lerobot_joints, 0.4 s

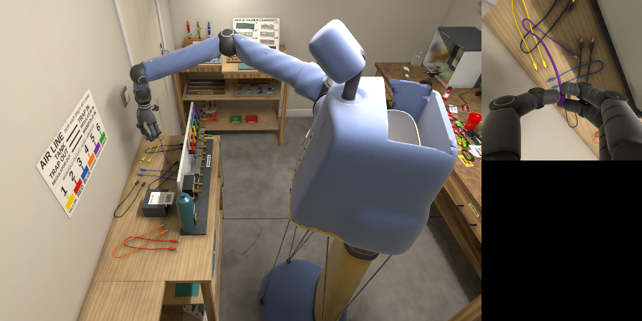R joints 99 27 -109 72 -73 14 -25, 952 -196 1071, 3 8 -100, -95 32 -1, 2, tips 0 -14 159, 15 7 161, -15 13 160. Torso joints 840. Base. Camera 143 859 2076, 21 -70 -69, -96 -28 0
{"j1.pos": 98.7, "j2.pos": 27.1, "j3.pos": -109.2, "j4.pos": 71.9, "j5.pos": -72.9, "j6.pos": 13.5, "j7.pos": -25.3, "grip.pos": 1, "thumb_x.pos": 0.0, "thumb_y.pos": -14.3, "thumb_z.pos": 158.7, "index_x.pos": 15.2, "index_y.pos": 7.1, "index_z.pos": 160.7, "middle_x.pos": -15.2, "middle_y.pos": 12.7, "middle_z.pos": 160.3, "t1.pos": 840.4, "forward.pos": 0.0, "left.pos": 0.0, "turn_left.pos": 0.0}

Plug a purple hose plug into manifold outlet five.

{"j1.pos": 108.2, "j2.pos": 28.9, "j3.pos": -112.9, "j4.pos": 78.1, "j5.pos": -73.3, "j6.pos": 16.1, "j7.pos": 16.2, "grip.pos": 0, "thumb_x.pos": 0.0, "thumb_y.pos": 3.7, "thumb_z.pos": 147.1, "index_x.pos": 15.2, "index_y.pos": -8.3, "index_z.pos": 151.2, "middle_x.pos": -15.2, "middle_y.pos": -2.5, "middle_z.pos": 151.7, "t1.pos": 843.0, "forward.pos": 0.0, "left.pos": 0.0, "turn_left.pos": 0.0}
